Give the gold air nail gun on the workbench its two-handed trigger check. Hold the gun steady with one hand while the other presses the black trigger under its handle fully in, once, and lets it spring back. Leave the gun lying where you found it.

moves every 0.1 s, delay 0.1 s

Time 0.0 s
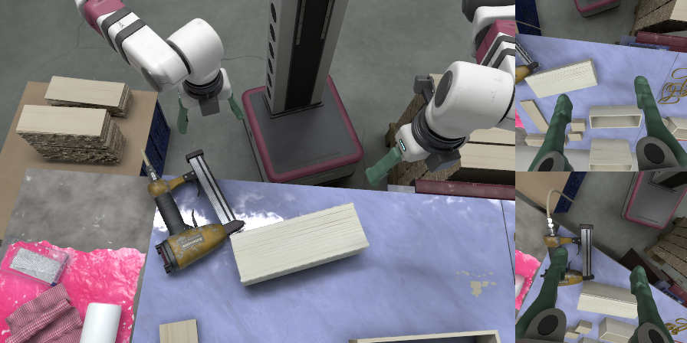C567 R476675352500600500595500530100e430619389 L561653318500600500595500530100e587611371

hold
R500501500500503499500
R500503500501508497495
R499505499502514495500
R498507497502521494494
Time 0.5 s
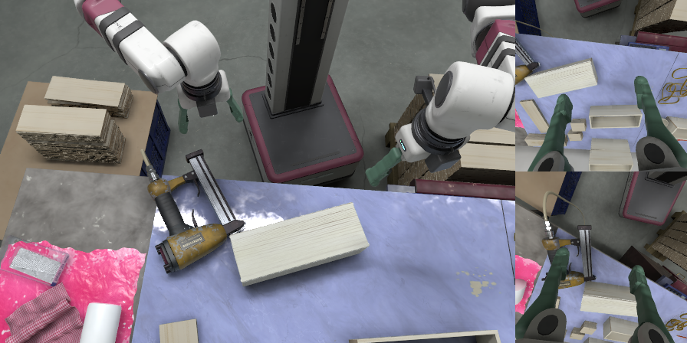C567 R476677352504600501598495519095e429618390 L561653318500600500595500530100e587611371

R496509495502526493500
R495510493502528493496
R494509491502529493500
R492508489501530494496
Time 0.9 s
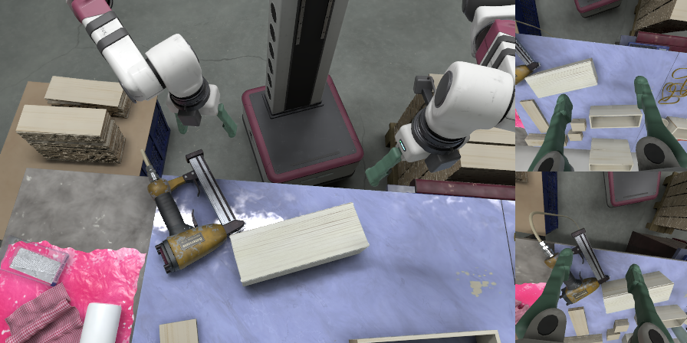C567 R474681349516599501596485477087e428616393 L561653318500600500595500530100e587611371

R490508488501530496500
R489508488500530496496
R488508488500530496500
R486508488500530497496
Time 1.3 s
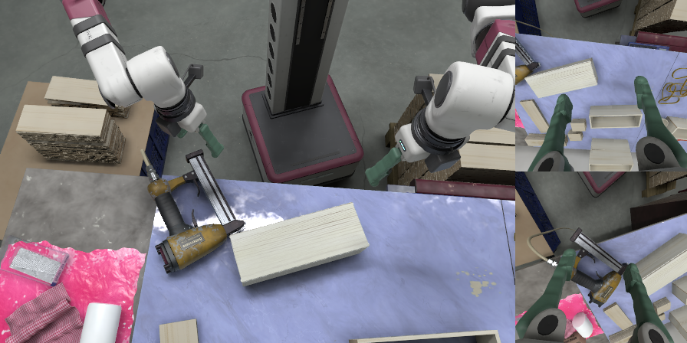C567 R469684343521598493574480436079e427615395 L561653318500600500595500530100e587611371

R486508488500530497500
R485508487500530497496
R484508488500530497500
R484507488500530496496
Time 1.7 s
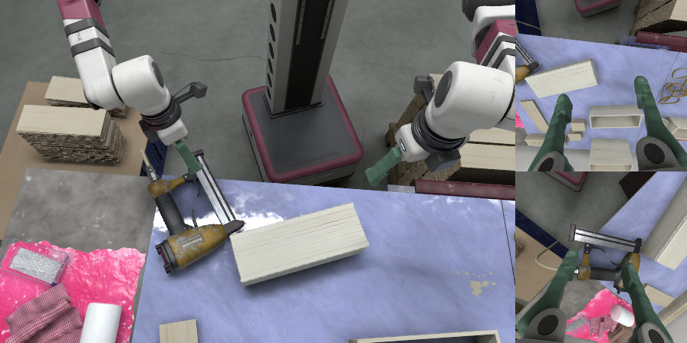C567 R462688338520597484536478410071e427617397 L561653318500600500595500530100e587611371

R485507489500530496500
R485508490500530496496
R486508490499530496500
R486508490499530496500
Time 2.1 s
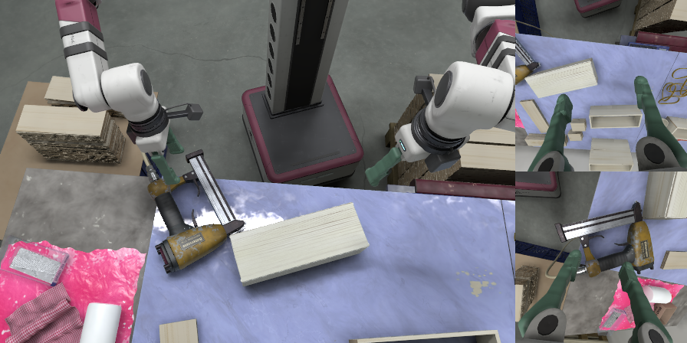C567 R456691333518595475491477403063e426619399 L561653318500600500595500530100e587611371

R487508490500530495500
R489508490500530495500
R491509491500530494500
R492509491499530494500
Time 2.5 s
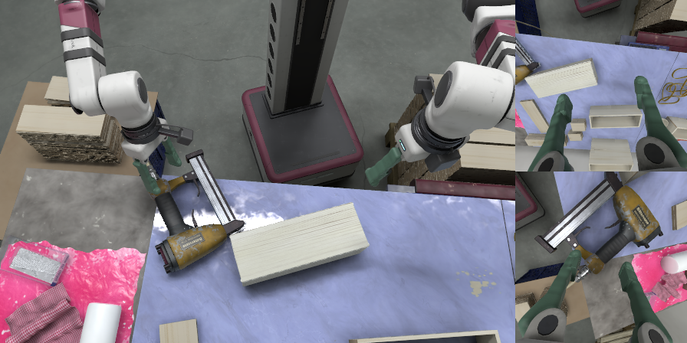C567 R451695328513594469447480418063e427624399 L561653318500600500595500530100e587611371

R493509491499529494500
R495508491499527493500
R497507493500522494500
R499505495500515496500
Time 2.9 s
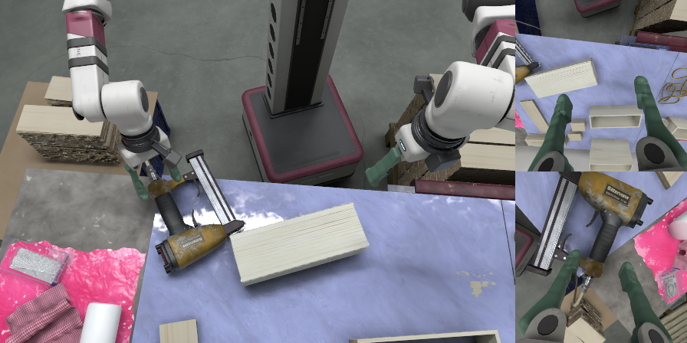C567 R449699325509593464419486443063e428629399 L561653318500600500595500530100e587611371

R499503497500509498500
hold
hold
hold
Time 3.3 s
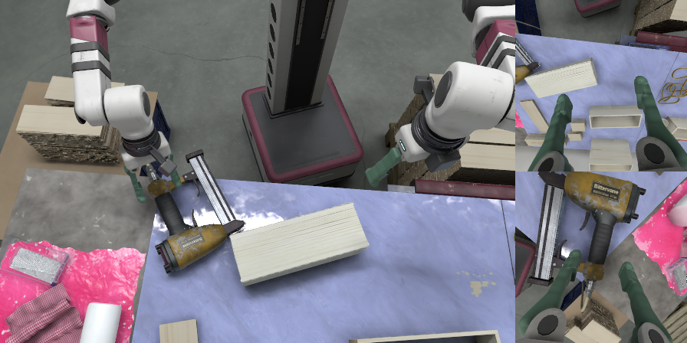C567 R448700324507593464413488452063e429631399 L561653318500600500595500530100e587611371

hold
R502507498
R503516496
R503525493499500500500
R503530490
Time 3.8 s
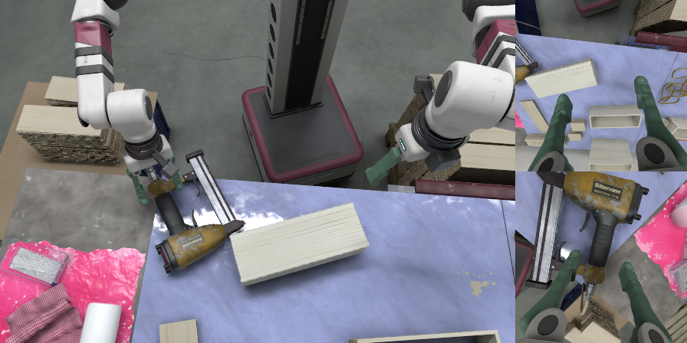C567 R449703323507593464413488452063e430636398 L561653318500600500595500530100e587611371

R502527491
R501521493500500501489
R501516495
R501512496
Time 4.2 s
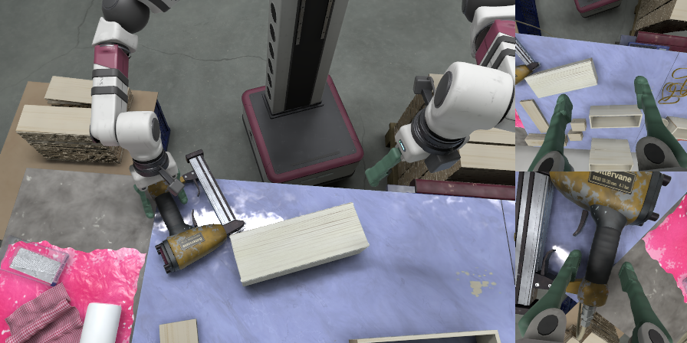C567 R450716319507593463413488452063e437649395 L561653318500600500595500530100e587611371

R500506498
hold
hold
R500500501500501500460
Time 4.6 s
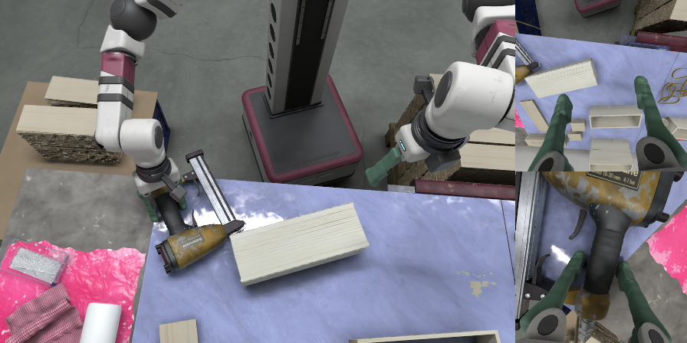C567 R450718318507593463413487452052e438650395 L561653318500600500595500530100e587611371

R500500500500500500460
R500500500500500500460
R500500500500500500460
hold
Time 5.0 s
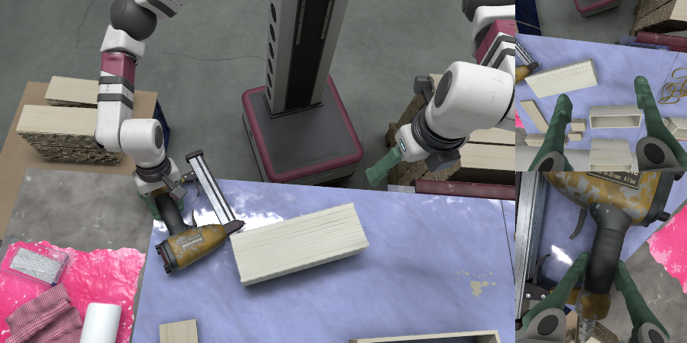C567 R450719318507593463413487453036e439650395 L561653318500600500595500530100e587611371

hold
hold
hold
hold
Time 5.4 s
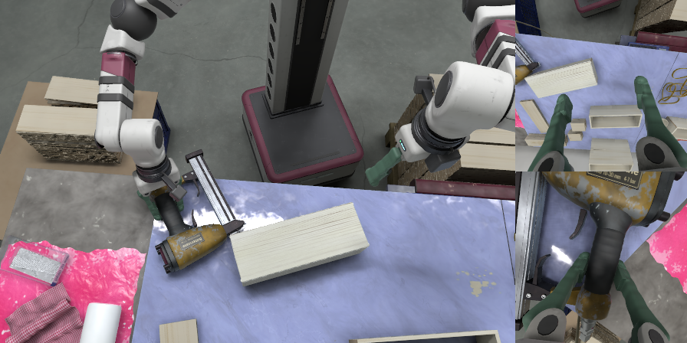C567 R450719318507593463413487453036e439650395 L561653318500600500595500530100e587611371

hold
R500494500 L498501502501499502500
R500487500 L494502504502499505500
R501479500 L490503506503498509500
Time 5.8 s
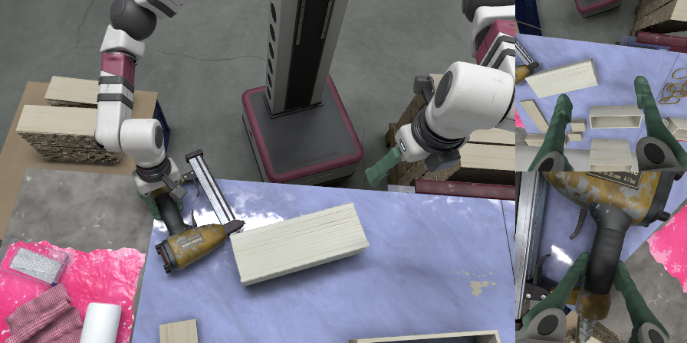C567 R450718318506593464413487453035e438649395 L560653318498600501595502531100e588612371

R502475500 L488504509505497513500
R502470502 L486504512506496515500
R502468502 L484504512506495516500
R502466501 L483502512507495517500
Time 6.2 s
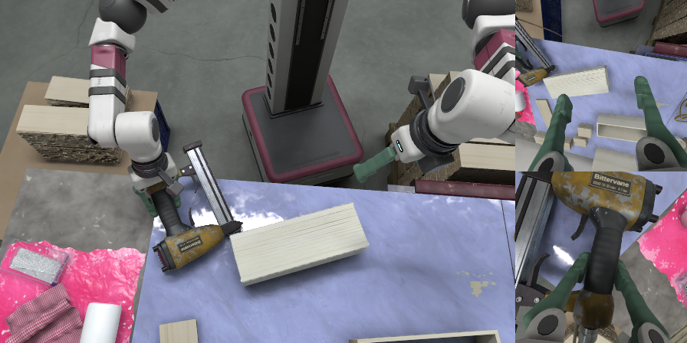C567 R450708318506593463413487453036e433641395 L553655322478597508592517536100e590617371

R502463500 L485500511507495517500
R505457497498500497500 L486498511507495516500
R510454496498501496500 L488497512508496516497
R519455495498501496500 L489495511508496517500
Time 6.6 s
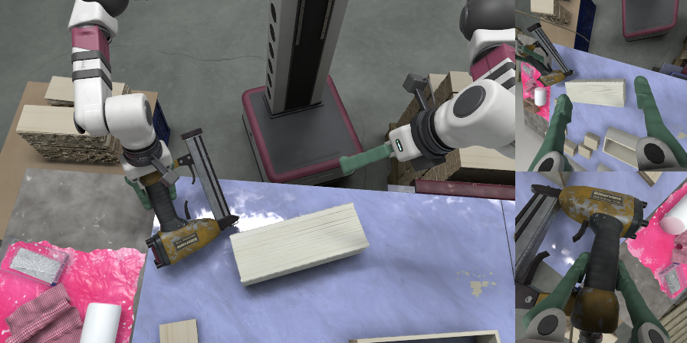C567 R451693317507593464413488453035e429628393 L546655326454588516582535546100e593623372

R527459493497501494500 L491493510509495516500
R532463492497501493500 L492492510509495516500
R535466494498501492500 L493491509509495516500
R537467495497501492500 L495490508509495516500
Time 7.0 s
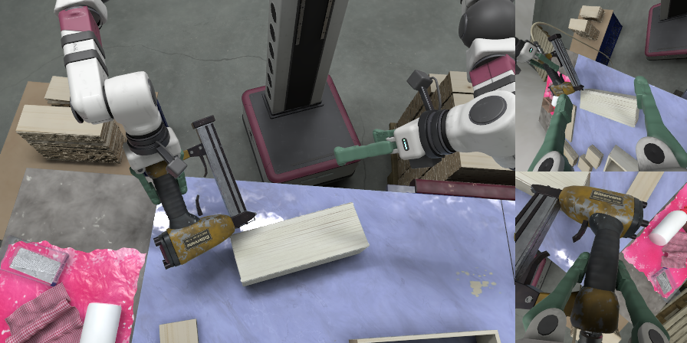C567 R460678314511592462411492455035e429622390 L542653329436573521570545555097e594628373

R538468495496501492500 L497489508509495515500
R539469495496500492500 L499488508509495515500
R539470495496500491500 L500487507510496515500
R539470495496499491500 L502486506510496515497
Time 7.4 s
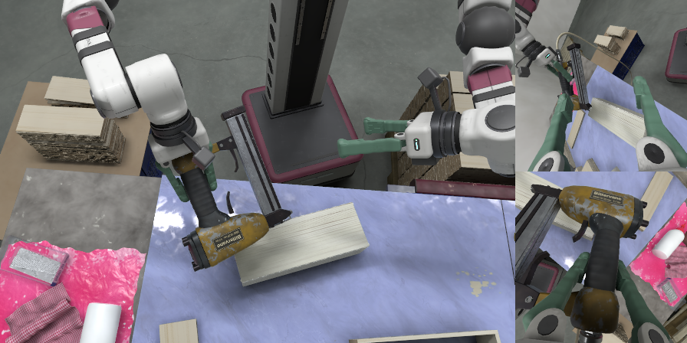C567 R478664312520589459410500457035e433623382 L540648332417550525551552569097e597635375

R539470494496499491500 L503486506510496515500
R539471493495499491500 L505486506510496516500
R540471494495498491500 L507486505510496516500
R540471494495497491500 L509486504511497515500
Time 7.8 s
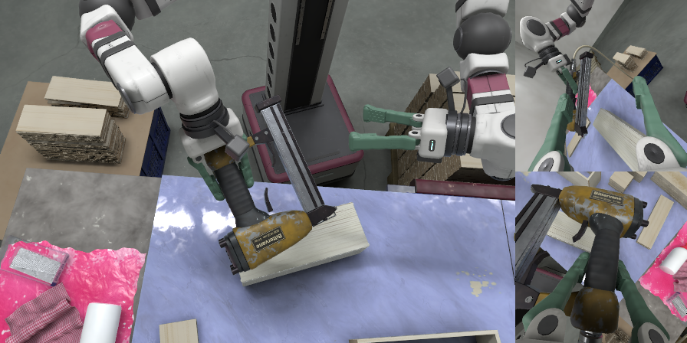C567 R495654309530584455411508456035e441629372 L541642333407525525535550579094e599642378

R541472494495496491500 L510485504511497515500
R541473494495495491500 L512486504510497515500
R541474495495494492500 L515486503510497515500
R542475496496494492500 L517487503510498515500
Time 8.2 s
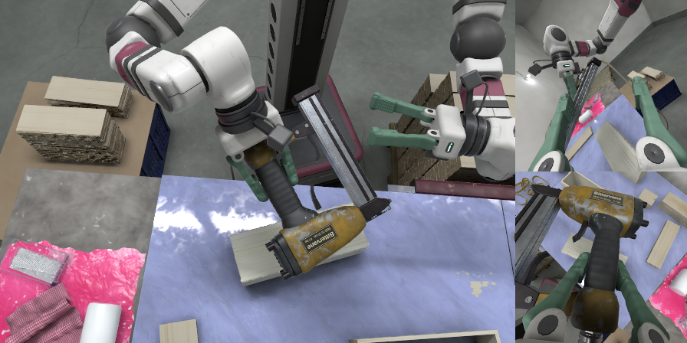C567 R512643305541579454415515450035e453634360 L546636334402500522520543588094e601647381

R543476498496493492500 L518488503510498515497
R543477499497492493500 L519488502510498515500
R544478502497491493500 L519490502511498515500
R549478506497489492500 L518492501511499515500
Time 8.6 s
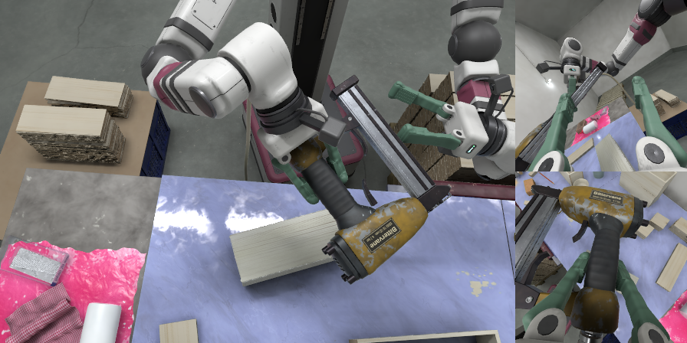C567 R530636303550575457421518441035e469636351 L556630334405474516507533594091e603654386

R551479510498488493500 L516492501511500515500
R554479515499485493500 L515493499512501514500
R557480520498483493500 L515494498512503513500
R499495503500500500500 L500499502500500500500
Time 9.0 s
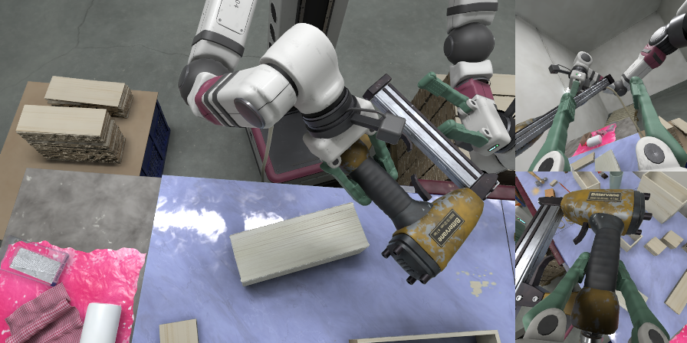C567 R547630302558572462429522433034e485635345 L570628336415448507496520598088e605661392

R489499502500502500500 L490499501497500496500
L491495503499504499497
L496499502
L502500502
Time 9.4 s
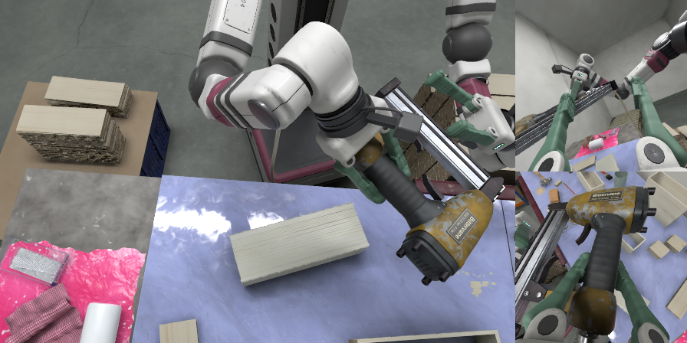C567 R545630302557573462429521433033e483635345 L568628336414449507495521598091e604660391

hold
R501494503 L501499503
L498499503
hold
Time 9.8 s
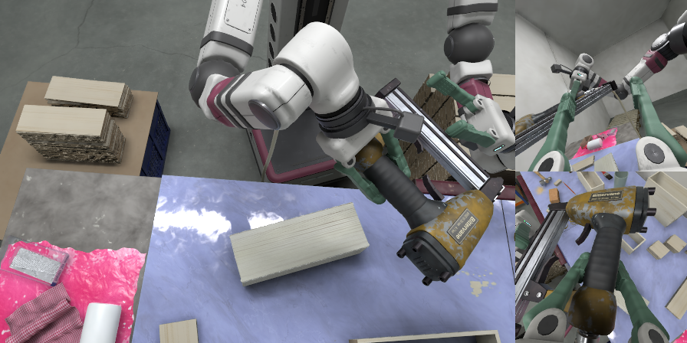C567 R546630302556573462429520433033e483635345 L570628336414449507496521598088e605660391

R499496503
hold
hold
hold
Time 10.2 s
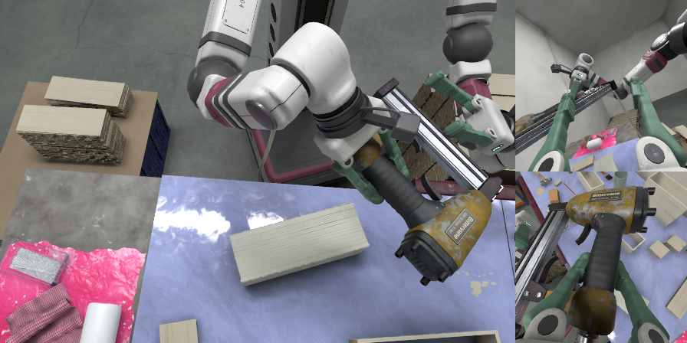C567 R546630302557573462429521433033e483635345 L569628336414449507496520598088e605660391

hold
hold
hold
hold
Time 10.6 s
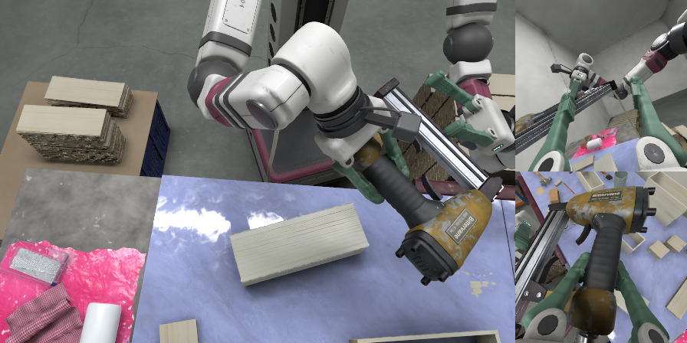C567 R546630302557573462429521433033e483635345 L569628336414449507496521598088e605660391

hold
hold
hold
hold
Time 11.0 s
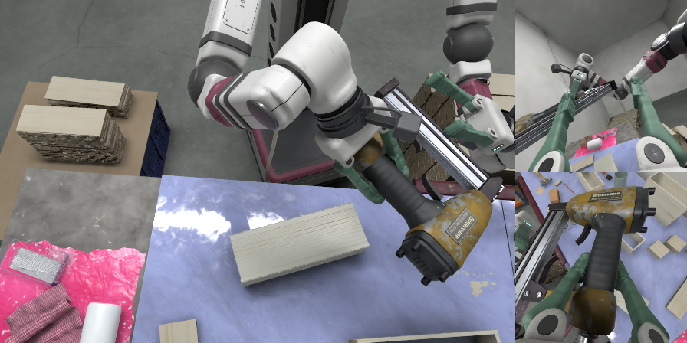C567 R546630302557573462429521433033e483635345 L569628336414449507496521598088e605660391

hold
hold
hold
hold
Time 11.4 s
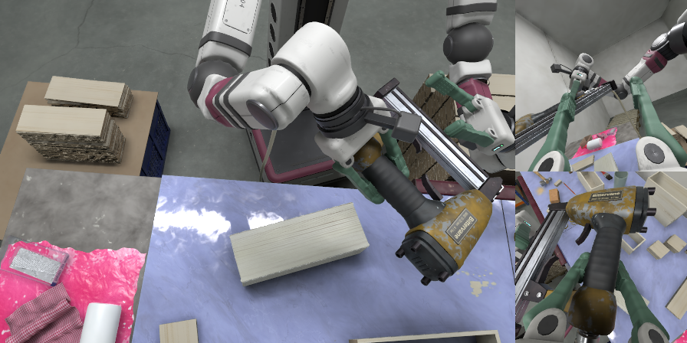C567 R546630302557573462429521433033e483635345 L569628336414449507496521598088e605660391

hold
hold
hold
hold
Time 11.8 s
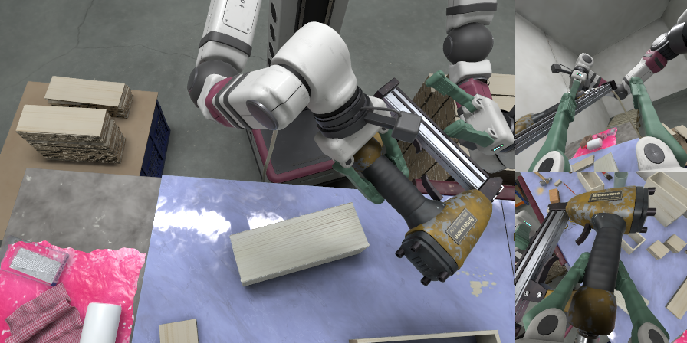C567 R546630302557573462429521433033e483635345 L569628336414449507496521598088e605660391

hold
R499496502 L506499507502501499503
R498497502499500499500 L512499511504503497503
R497499501498501500500 L512499512507506494503
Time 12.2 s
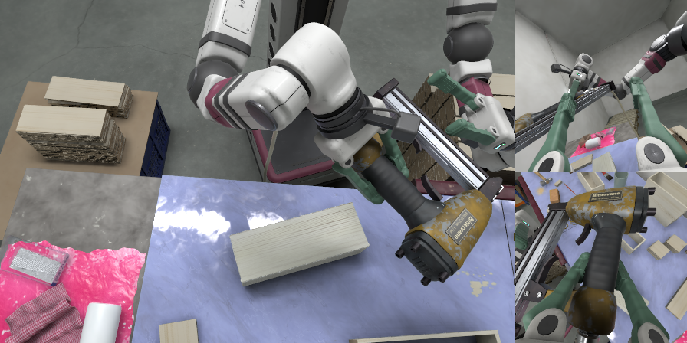C567 R546631302556573462429520433033e482635345 L572628338413451507498517598089e606661392

R497500501497500500500 L508499512510508492500
R495502501 L504499510512508491500
R494502501498500499500 L500500508513508490500
R494501501497500500500 L498500506513507490500
